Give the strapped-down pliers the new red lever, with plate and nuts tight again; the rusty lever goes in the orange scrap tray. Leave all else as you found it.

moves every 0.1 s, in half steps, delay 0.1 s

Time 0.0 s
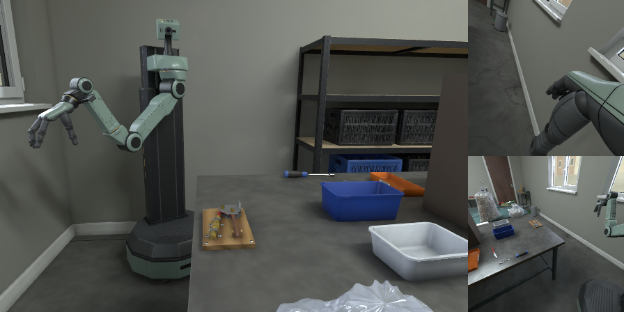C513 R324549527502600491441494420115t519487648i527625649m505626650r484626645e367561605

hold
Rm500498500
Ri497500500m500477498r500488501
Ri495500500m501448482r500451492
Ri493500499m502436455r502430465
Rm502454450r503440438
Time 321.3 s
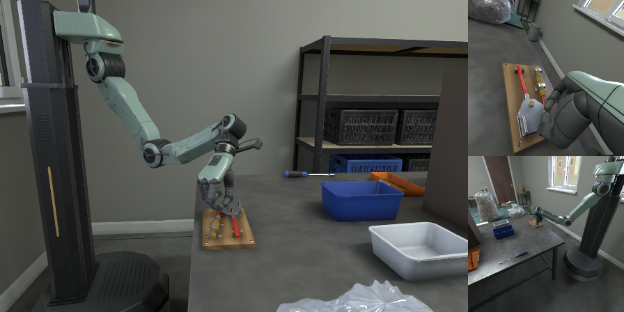C513 R488583446512599491441500419000t523543629i525567630m508554576r487552568e426557517

R498500500500490500500t500502499i500498499
R498500498498474500500t500499500i499500500
R498500498494454503500i500501500
R500500498491436505500i500501500
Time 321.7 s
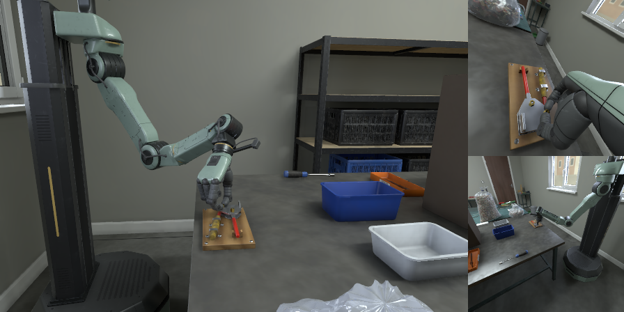C513 R488583446512599492453499412000t523542629i524568631m508554576r487552568e423559518

R500500498491424505500t499499500i500501500
R500502498491420505500t500498500i500502500
R500500498491422505500t500496500i500504500
R500500498491426505500t500496500i500504499
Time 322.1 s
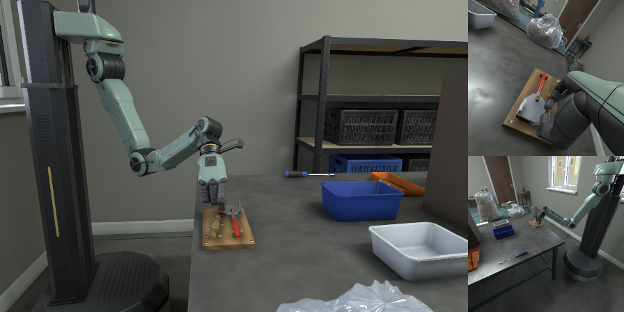C513 R488583445512599492508491401002t523541629i524570631m508554576r487552568e412567521

R502502498490428503500t499496500i500502499
R502502498490430503500
R502500498490432503500i500499500
R502500500490432503500t499498501
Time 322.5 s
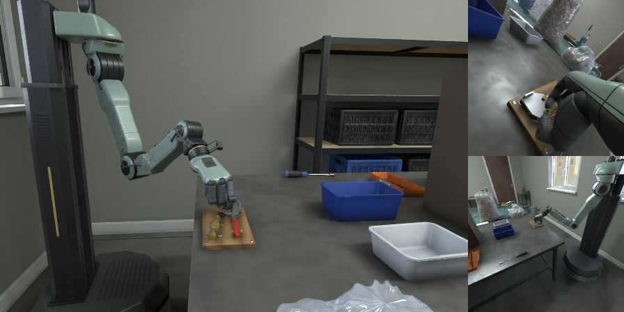C513 R489583445511599492558487419007t523537628i524573630m508554576r487552568e403570520

R502500500493430505500
R502500498493430505500
R502500498492430503500t500500501
R502500500492430503500
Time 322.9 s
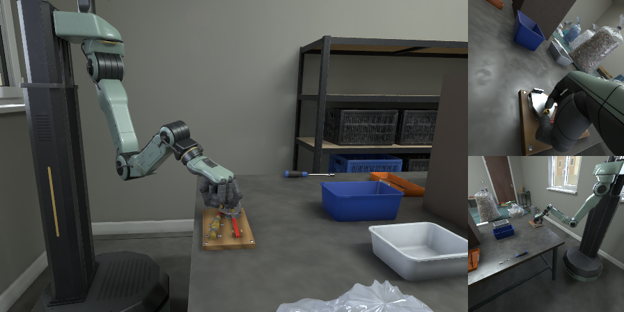C513 R489583445511599491590486460008t522537628i524572630m508554576r487552568e401569515

R504500500493426505500
R504500500491422505500
R502500500491420505500
R502500502491418507500t499500501
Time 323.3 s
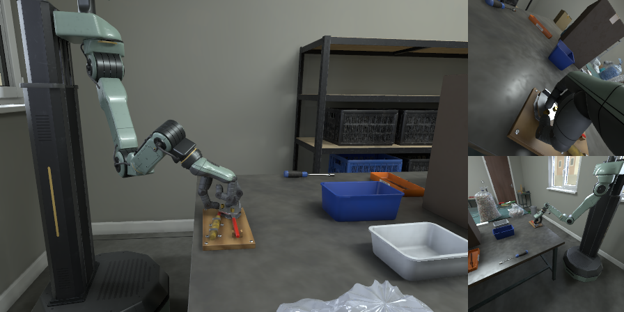C513 R490583445512599491598489516006t523538628i524572630m508554576r487552568e404563504

R502500502491416507500
R504500502491418507500
R504500502493430505500t500499501
R502500502495446505500
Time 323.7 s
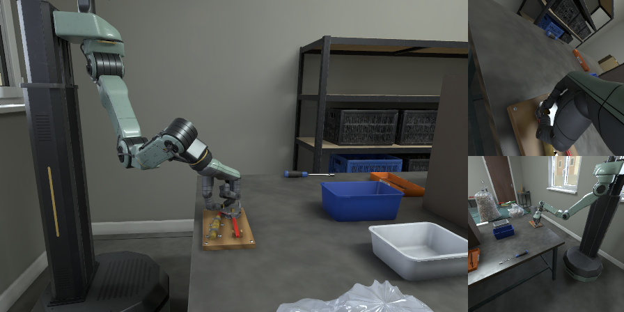C513 R490583445512599491571498570006t522538629i524572630m508554576r487552568e413551492

R500500500498470502500
Rt500499501
R500500500
Ri500500501
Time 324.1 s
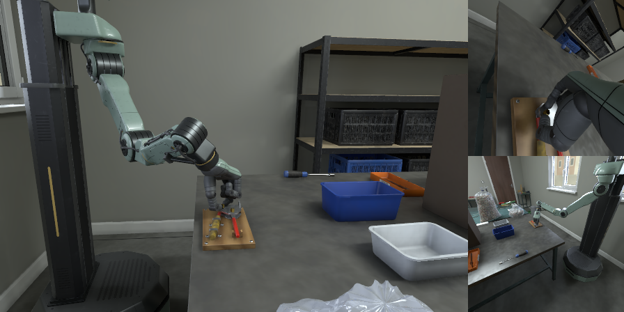C513 R490583446513599492557499582006t522538629i524572630m508554576r487552568e417544487

Rt500502500i500499501m500499514r500496512
Rt500506500i500496501
R500500500500502500500t500506499i500496500
R500502500500504500500t500505499m500500503
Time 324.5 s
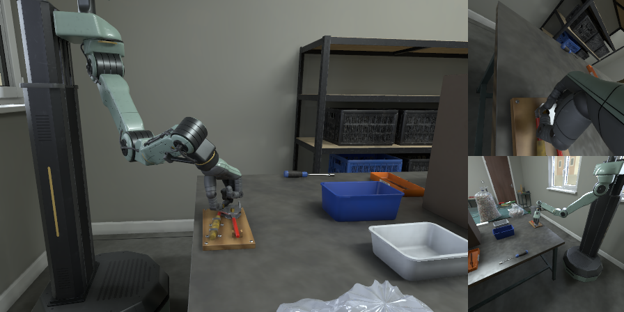C513 R490582446512599492557499582003t522540629i524571631m508552587r487548577e417544487

R500502500500508500500t501506496i501495497m500500499r500501499
R500500500502526498500t501511494i502491495m500499496r500500496
R500500500505548495500t501512493i502489494
R498500500507566493500t502512494i502489495m500500496r500500496
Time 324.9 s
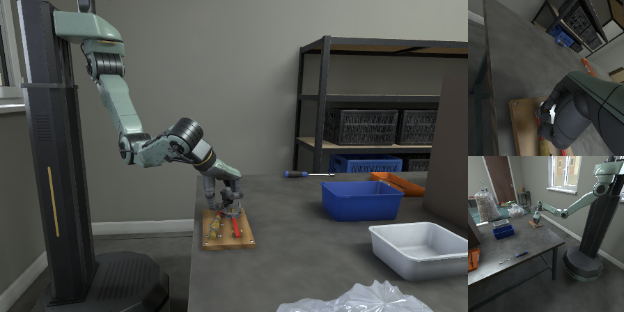C513 R490583445512599492569498572000t522543628i525567629m508552587r487548577e416547489

R498498498509580493500t502511495i502490495m500500496r500500497
R498498498511582493500t502510496i502491496m500500496r500500497
R498500500509580493500t502509496m500500496r500501497
R498500500507578493500t501507497i500493496m500500496r500501497
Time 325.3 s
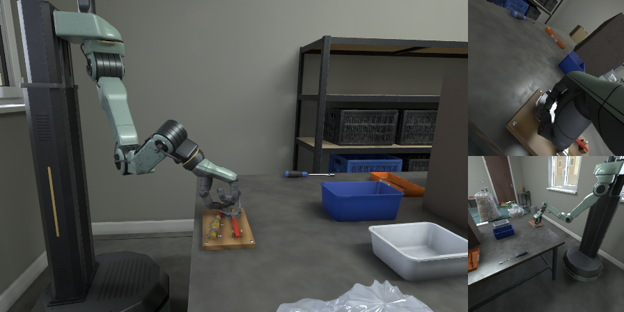C513 R490583445512599492597490521000t522544628i526567630m508552582r487548573e407559499

R498500500507574493500t501506497m500500496r500501497
R498500500507570493500t501505498i500494497m500500497r500501497
R498500500507570493500i501494497m500501498
R498500500507570493500m500501498r500501498
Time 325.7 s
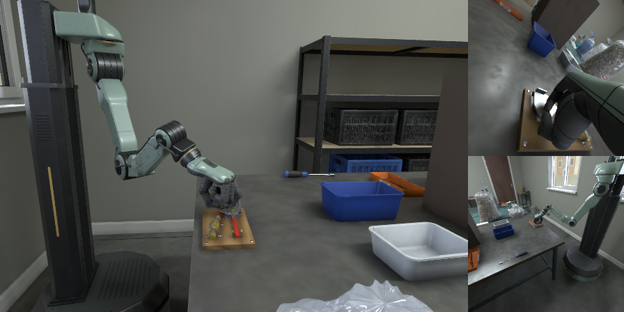C513 R489583445512599492593486465000t522544628i525568630m508552577r487550569e401567511

R498500500507568495500m500502498r500502499
R498502500507566495500i501495497
R498502500507568495500t501505498
R498500500507568495500t501504498
